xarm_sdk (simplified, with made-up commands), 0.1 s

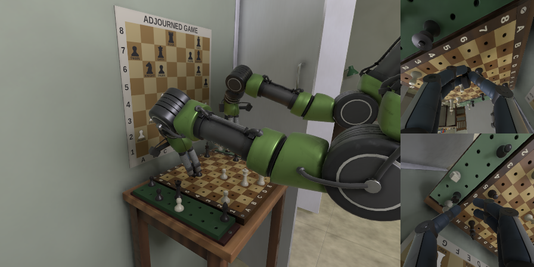R 643 -183 75, -1 0 -100, -75 66 0, 22, tips 0 -20 145, 12 19 146, -12 18 146. L 619 97 51, -6 -40 -91, 85 -50 16, 3, tips 0 10 145, 12 -8 145, -12 -11 147. Base. Camera 263 560 327, 55 -79 -28, -82 -57 0
right.set_servo_cartesian([642.6, -183.4, 75.1, 179.8, -0.4, -131.4])
right.set_gripper_position(145)
right.move_thumb(0.0, -20.2, 145.3)
right.move_index(11.5, 18.6, 146.3)
right.move_middle(-11.5, 18.4, 146.3)
left.set_servo_cartesian([619.2, 97.5, 51.4, 170.1, 21.8, 55.6])
left.set_gripper_position(21)
left.move_thumb(0.0, 10.3, 144.6)
left.move_index(11.5, -8.5, 145.4)
left.move_middle(-11.5, -11.3, 146.6)
base.move(0.0, 0.0, 0.0)

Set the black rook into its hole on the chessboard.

right.set_servo_cartesian([659.8, -205.2, 58.1, 179.8, 0.0, -132.3])
right.set_gripper_position(147)
right.move_thumb(0.0, -20.5, 145.3)
right.move_index(11.5, 18.7, 146.2)
right.move_middle(-11.5, 18.7, 146.4)
left.set_servo_cartesian([638.7, 81.0, 38.5, 169.7, 21.6, 55.6])
left.set_gripper_position(0)
left.move_thumb(0.0, 5.0, 142.5)
left.move_index(11.5, -7.8, 145.3)
left.move_middle(-11.5, -1.5, 142.7)
base.move(0.0, 0.2, 0.0)
